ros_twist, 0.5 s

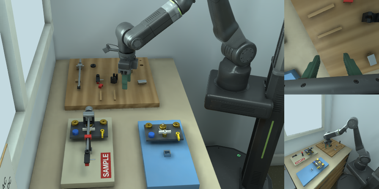R 504 280 100, -1 0 -100, 6 -100 0, 54. Base. Camera 162 1512 888, 18 -81 -55, -97 -24 4

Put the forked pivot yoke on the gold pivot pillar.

twist: {linear: {x: 0.157, y: -0.182, z: -0.015}, angular: {x: 0.00, y: 0.00, z: -0.19}}
gripper: {position: 0.054}
cmd_vel: {linear: {x: 0.000, y: 0.000}, angular: {z: 0.000}}
